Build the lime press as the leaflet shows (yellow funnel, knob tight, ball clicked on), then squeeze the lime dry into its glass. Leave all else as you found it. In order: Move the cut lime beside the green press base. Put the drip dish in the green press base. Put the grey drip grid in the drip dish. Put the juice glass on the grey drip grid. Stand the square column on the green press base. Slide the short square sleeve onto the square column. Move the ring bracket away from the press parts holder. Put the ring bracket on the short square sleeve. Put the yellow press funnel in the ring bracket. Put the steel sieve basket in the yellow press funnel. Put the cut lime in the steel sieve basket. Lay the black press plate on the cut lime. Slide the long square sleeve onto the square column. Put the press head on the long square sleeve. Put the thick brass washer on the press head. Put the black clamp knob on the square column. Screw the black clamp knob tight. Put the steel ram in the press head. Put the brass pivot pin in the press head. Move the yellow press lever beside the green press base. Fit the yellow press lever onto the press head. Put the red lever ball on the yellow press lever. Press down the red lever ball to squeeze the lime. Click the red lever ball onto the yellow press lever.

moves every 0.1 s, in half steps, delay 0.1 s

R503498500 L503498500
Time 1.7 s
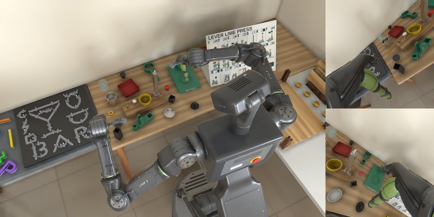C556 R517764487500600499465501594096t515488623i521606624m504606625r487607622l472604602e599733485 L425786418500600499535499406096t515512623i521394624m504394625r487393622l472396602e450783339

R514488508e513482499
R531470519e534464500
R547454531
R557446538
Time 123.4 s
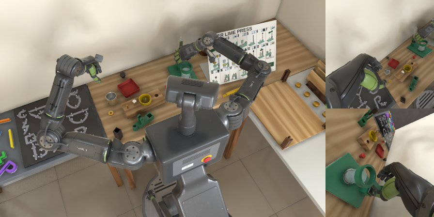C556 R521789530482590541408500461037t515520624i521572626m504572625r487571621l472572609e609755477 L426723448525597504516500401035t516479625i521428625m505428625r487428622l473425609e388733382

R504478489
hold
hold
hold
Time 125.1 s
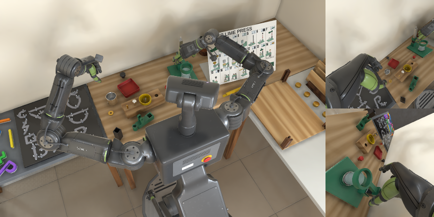C556 R521784527483590539407499462095t515492624i524601626m506603625r490540567l479539561e610753477 L426723448525597504516500401035t516479625i521428625m505428625r487428622l473425609e388733382

R428500441484526500500t500501500m500495500
R426502437484526500500i500503498e460490524
R426506437482526500500t500502501i500507498m500499500e457490525
R426512437482528500500t500510501i500504499m500497500r500501499l500500499
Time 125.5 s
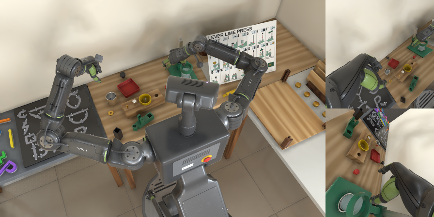C556 R506785514490595531402497480085t515497624i523595627m506597625r490540566l479539560e603752481 L426723448525597504516500401035t516479625i521428625m505428625r487428622l473425609e388733382

R428518437482528500500t500500501i500503498m501500500r500501500
R428520439482526500500t500497499m501500500
R428524441484526500500t500495499i500502498m500501500r500500501l501500500
R430528440484526500500
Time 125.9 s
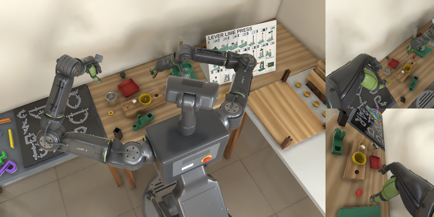C556 R490789501496598519400496501082t515499625i523596627m507596625r490541566l478539559e591752487 L426723448525597504516500401035t516479625i521428625m505428625r487428622l473425609e388733382

R432534440484526502500i501504498
R436534445484524502500i501504498e429516511
R440532448484522500500t500508501i500505499m500496500r500500499
R453526460488518501500t501518501i500501500m500491500r500500497l500500498
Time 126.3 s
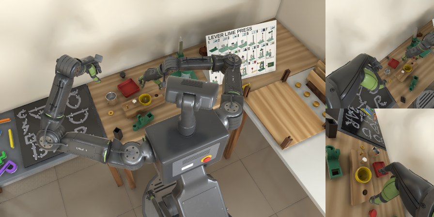C556 R475797487499600507402498520084t515497624i523595627m506597625r490540566l479539559e575756490 L426723448525597504516500401035t516479625i521428625m505428625r487428622l473425609e388733382

R469518472492512502500t501526501i500494501m500488500l500500497
R486508485496506501500t500492499i501502498m500504500r500500501l500500501
R497502495l500500502
Ri500504498
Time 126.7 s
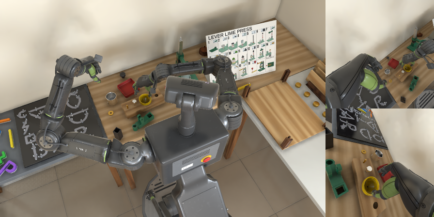C556 R467801481500600501405500530060t516515626i523593628m506588625r490540564l479539557e566759490 L426723448525597504516500401035t516479625i521428625m505428625r487428622l473425609e388733382

Rt500493499
hold
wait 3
R504498499
R506498499
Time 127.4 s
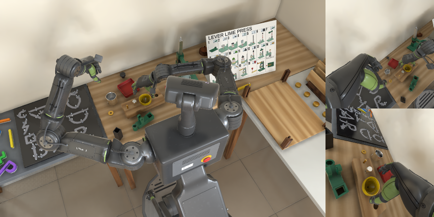C556 R467801481500600501405499530085t515497624i524597626m506596625r490540566l479539559e565759490 L426723448525597504516500401035t516479625i521428625m505428625r487428622l473425609e388733382

hold
hold
R504514499498500499500
R504532499496500499500
